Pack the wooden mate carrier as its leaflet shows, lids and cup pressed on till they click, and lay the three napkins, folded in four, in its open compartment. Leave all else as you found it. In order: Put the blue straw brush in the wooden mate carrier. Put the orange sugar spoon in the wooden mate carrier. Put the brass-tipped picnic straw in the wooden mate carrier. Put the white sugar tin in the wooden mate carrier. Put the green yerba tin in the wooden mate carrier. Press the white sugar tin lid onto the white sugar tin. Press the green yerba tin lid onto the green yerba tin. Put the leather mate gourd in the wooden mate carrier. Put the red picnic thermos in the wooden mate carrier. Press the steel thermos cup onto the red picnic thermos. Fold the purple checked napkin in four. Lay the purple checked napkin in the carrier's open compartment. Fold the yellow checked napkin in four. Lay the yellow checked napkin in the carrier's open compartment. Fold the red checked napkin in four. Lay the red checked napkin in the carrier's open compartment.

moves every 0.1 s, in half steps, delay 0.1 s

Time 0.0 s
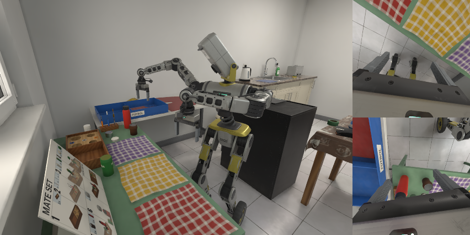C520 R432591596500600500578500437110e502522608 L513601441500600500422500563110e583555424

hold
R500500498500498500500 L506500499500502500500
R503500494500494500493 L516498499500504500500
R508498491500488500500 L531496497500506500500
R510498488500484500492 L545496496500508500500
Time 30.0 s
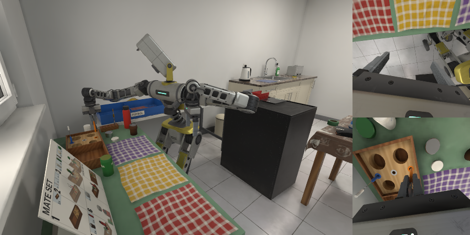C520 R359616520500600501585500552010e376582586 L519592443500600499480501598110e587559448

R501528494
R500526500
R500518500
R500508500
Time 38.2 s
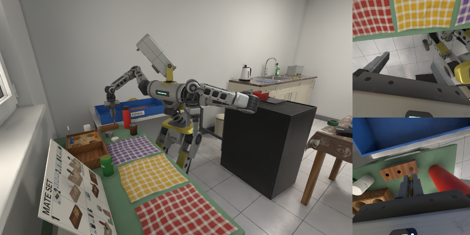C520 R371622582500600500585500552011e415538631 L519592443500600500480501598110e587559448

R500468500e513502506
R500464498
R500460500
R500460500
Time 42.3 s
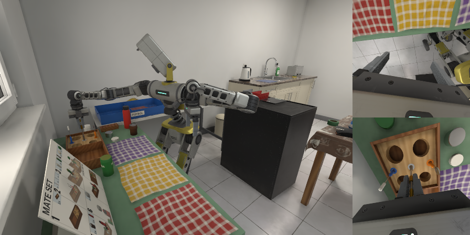C520 R344618509500600500585500552011e372576574 L519592443500600500480500598110e587559448

R500522500
R500522500
R500518500
hold
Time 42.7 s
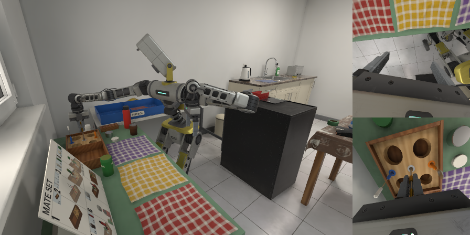C520 R344622509500600500585500552011e372577574 L519592443500600500480501598110e587559448

R500502500
hold
hold
R500500500500500500517
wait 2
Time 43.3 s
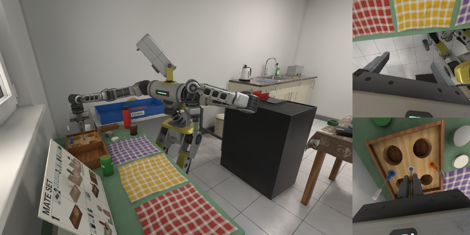C520 R344622509500600500585500552028e372578574 L519592443500600500480500598110e587559448

hold
hold
hold
hold
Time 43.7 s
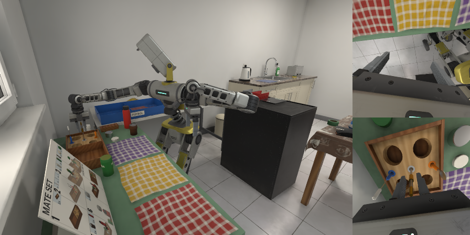C520 R344622509500600500585500552028e372578574 L519592443500600500480501598110e587559448

hold
hold
hold
R500490500
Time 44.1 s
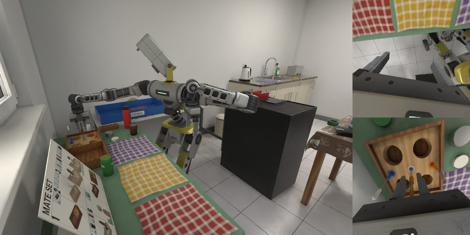C520 R344622509500600500585500552028e372578574 L519592443500600500480500598110e587559448

R500476500
R500458500
R500446500500500500503
R500438500
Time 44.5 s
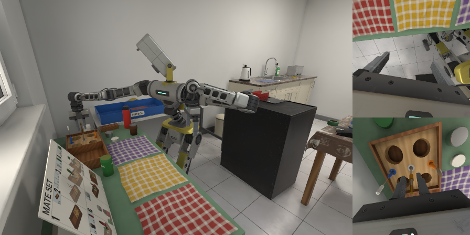C520 R344616509500600500585500552028e372575574 L519592443500600500480501598110e587559448

R500436502500500500503
R496438510e495466503
R492448523500500500510e497462518
R481474550e501474539
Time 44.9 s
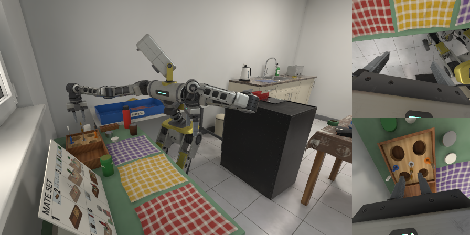C520 R343602511500600500585500552043e371568574 L519592442500600500480500598110e587559448

R473502573500500500509
R469518586
R468522590500500500510
R468524590
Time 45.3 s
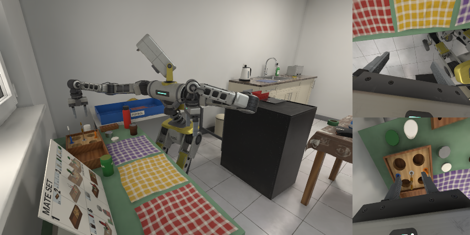C520 R338603526500600500586500552062e373567588 L519592443500600500480501598110e587559448

R468526590500500500508
R471526584
R476528571
R481536550
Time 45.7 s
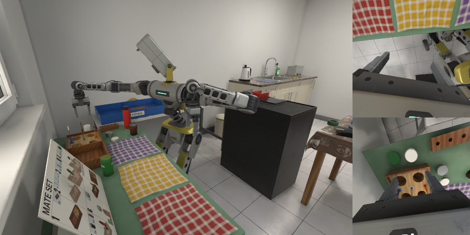C520 R331608545500600500585500552070e378565600 L519592443500600500480500598110e587559448

R489546531
R495552515
R499554506
R500556500
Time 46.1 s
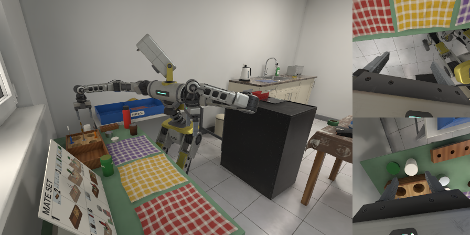C520 R329617551500600500585500552070e380565603 L519592443500600500480500598110e587559448

R500556498
R500554500
R500550500
R500540500
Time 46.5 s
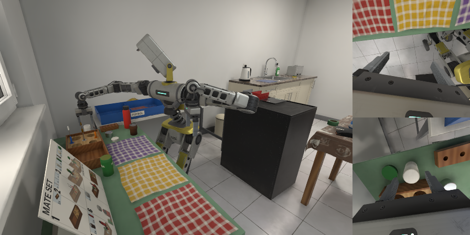C520 R329629551500600500585500552070e379567602 L519592443500600500480500598110e587559448

R500528500
R500514500
hold
hold
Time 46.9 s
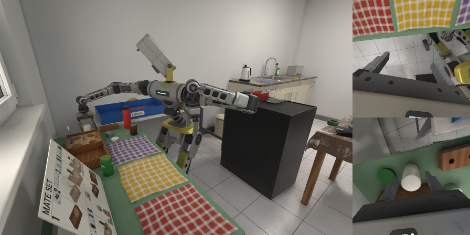C520 R329636551500600500585500552070e379568602 L519592443500600500480501598110e587559448

R500498500500500500497
hold
R500500500500500500497
hold
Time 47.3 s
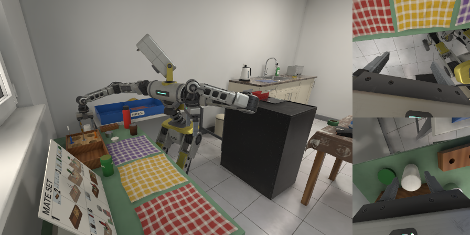C520 R329636551500600500585500552064e379568602 L519592443500600500480501598110e587559448

R500500500500500500497
hold
R500500500500500500497
hold
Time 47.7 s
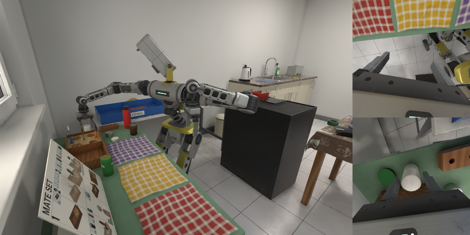C520 R329636551500600500585500552061e379568602 L519592443500600500480501598110e587559448

R500500500500500500497
hold
R500500500500500500497
hold
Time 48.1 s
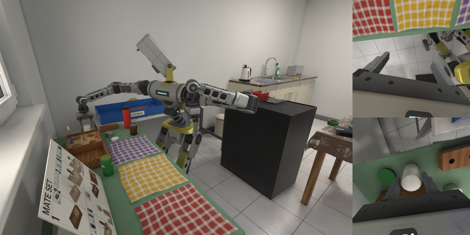C520 R329636551500600500585500552052e379568602 L519592443500600500480501598110e587559448

R500500500500500500497
hold
R500500500500500500497
hold
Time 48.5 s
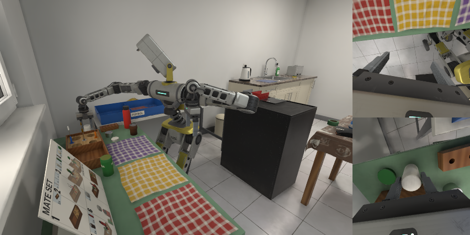C520 R329636551500600500585500552047e379568602 L519592443500600500480501598110e587559448

R500500500500500500497
hold
hold
R500500500500500500497
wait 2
R500488500
R500476500
R500458500
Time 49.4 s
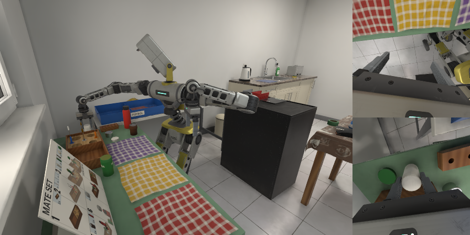C520 R329634551500600500585500552046e379568602 L519592443500600500480501598110e587559448

R500444498
R502436498
R505434495
R510434488
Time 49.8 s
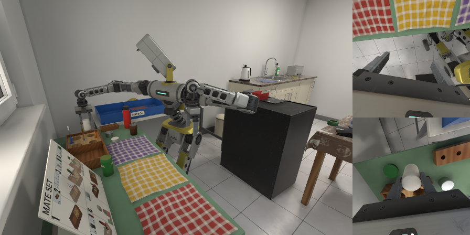C520 R330620550500600500585500552046e380565603 L519592443500600499480501598110e587559448

R518436479
R528438466
R538440456
R543442449
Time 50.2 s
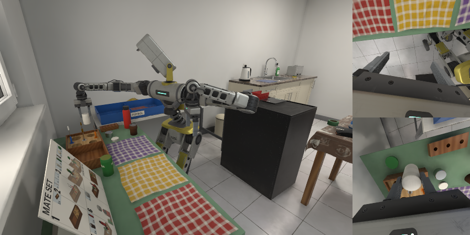C520 R334608545500600500585500552046e379565602 L519592443500600499480501598110e587559448

R546446447e486496473
R547456441
R548466435
R547480429
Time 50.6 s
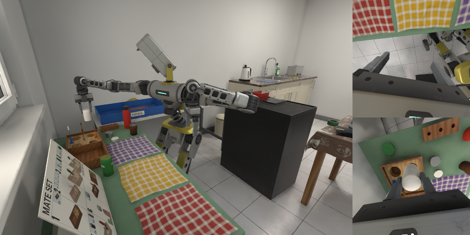C520 R346597531500600500585500552046e375565593 L519592443500600499480501598110e587559448

R545490425
R546496423e484502440
R544500422e487494445
R541506428e489486445
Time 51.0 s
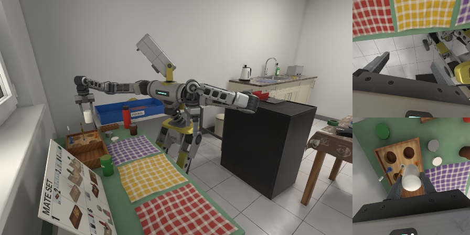C520 R355596514500600500586500552046e371565580 L519592443500600499480501598110e587559448

R535514435e492490450
R527528452
R518542469
R511550486
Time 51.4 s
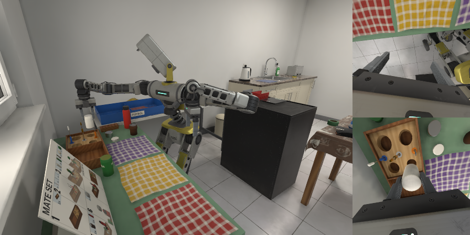C520 R361602503500600500586500552046e370566572 L519592442500600499480501598110e587559448

R505552495
R500554500
R498556502
R500554500
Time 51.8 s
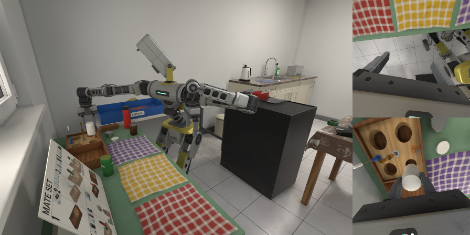C520 R362614503500600500585500552046e371570573 L519592443500600499480501598110e587559448

R500550500
R500538500
R500526502
R500512500
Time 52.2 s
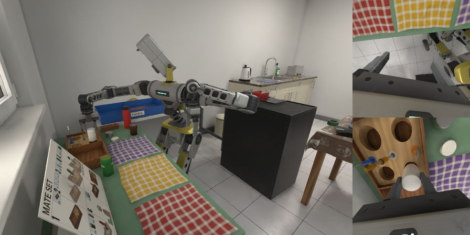C520 R362622503500600500585500552046e371572574 L519592443500600500480501598110e587559448

hold
hold
hold
R500504500
R500510502
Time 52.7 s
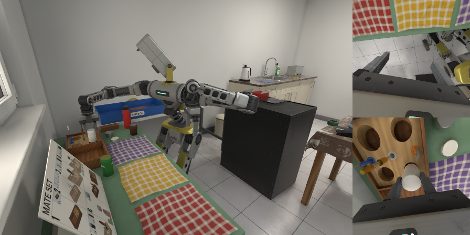C520 R362623503500600500585500552046e371573574 L519592443500600500480500598110e587559448

R500516502
R500518500
R500520500
R500522500
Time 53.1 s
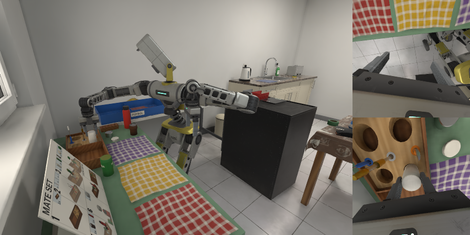C520 R362627503500600500585500552046e371574574 L519592443500600500480500598110e587559448

R500522500
R500520500
R500520500
R500516500
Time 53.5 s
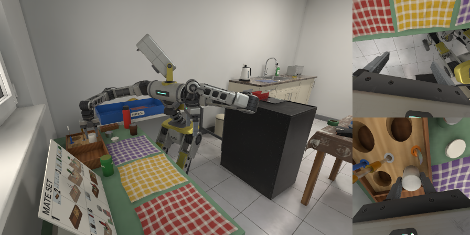C520 R362632503500600500586500552046e372576574 L519592443500600500480501598110e587559448

R500508500
hold
hold
R500500500500500500520
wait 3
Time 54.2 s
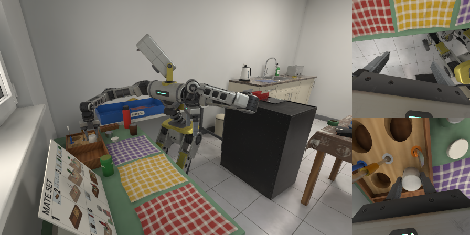C520 R362634503500600500586500552046e372576574 L519592443500600500480501598110e587559448

hold
hold
hold
hold
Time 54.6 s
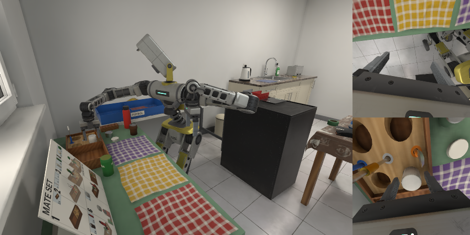C520 R362633503500600500585500552066e372576574 L519592443500600500480501598110e587559448

R500490500
R500476500
R500460500500500500503
R502448498500500500504
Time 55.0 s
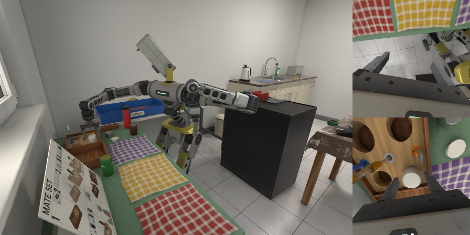C520 R362630503500600500585500552066e372575574 L519592443500600500480501598110e587559448

R508442491
R513444482500498500500
R529460460500494498500
R543478438500492500500
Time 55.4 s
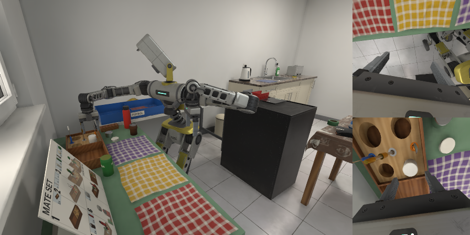C520 R364618500500600500585500553070e371572572 L519592443500600499480501598110e587559448

R553490426500492500500e502500427
R558496423500492500504e506496418
R558496421500492500500
R559496419500490500500
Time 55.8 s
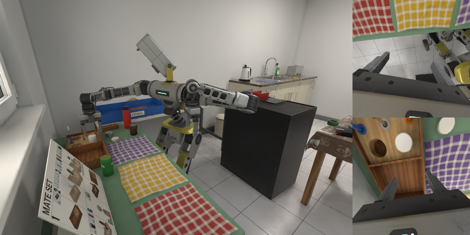C520 R377616482500600500581500559074e372572553 L519592443500600499480501598110e587559448

R559496419500490500500
R558496421500492500500
R560496421500492500500
R560496421498490500504
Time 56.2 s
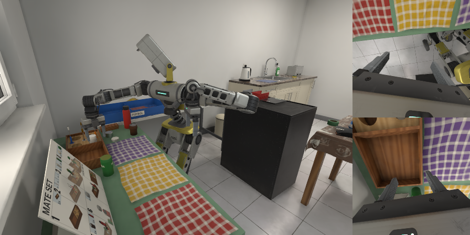C520 R390615464500600501577499564074e378571534 L519592443500600499480501598110e587559448

R558496421498490500500
R556496420500492500505
R558496421500492500500
R556496424498492502506
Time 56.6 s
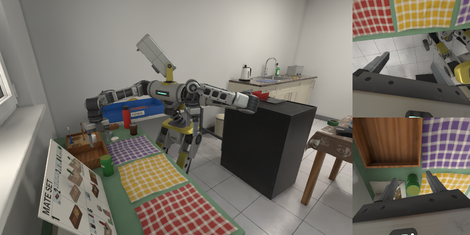C520 R401614449500600501573499568074e386570521 L519592443500600499480501598110e587559448

R548506435498492502500
R537518450498494500500
R522534469498496500500
R511548486
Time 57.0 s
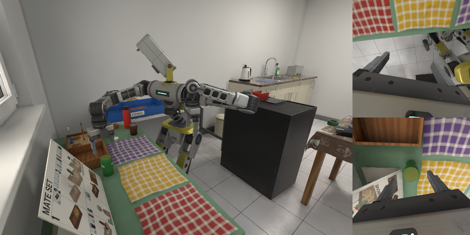C520 R410618436500600500569500572080e400569507 L519592442500600499480501598110e587559448

R503554494500500500500
R500550500
R500540500
R500528500
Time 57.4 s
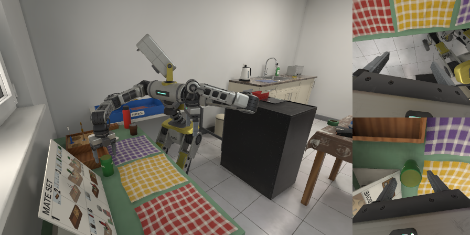C520 R411628435500600500569500572080e402574506 L519592443500600499480501598110e587559448

R500514500
hold
hold
R500500500500500500497
hold
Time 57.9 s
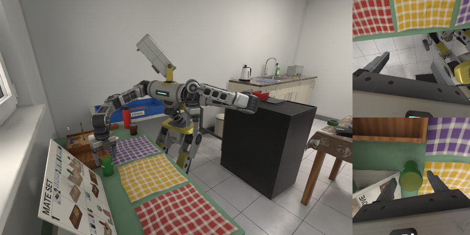C520 R411630435500600500569500572079e402575506 L519592443500600500480501598110e587559448

R500500500500500500497
R500500500500500500497
R500500500500500500497
R500500500500500500497
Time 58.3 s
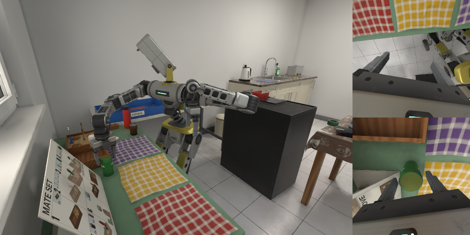C520 R411630435500600500569500572073e402575506 L519592443500600500480501598110e587559448

R500500500500500500497
R500500500500500500497
R500500500500500500497
R500500500500500500497
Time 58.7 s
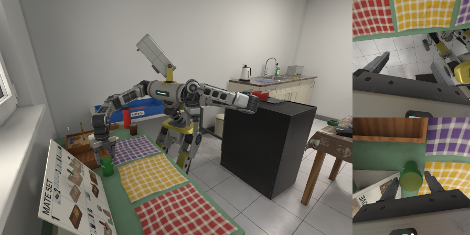C520 R411630435500600500569500572067e402575506 L519592443500600500480500598110e587559448

R500500500500500500497
R500500500500500500497
R500500500500500500497
R500500500500500500497
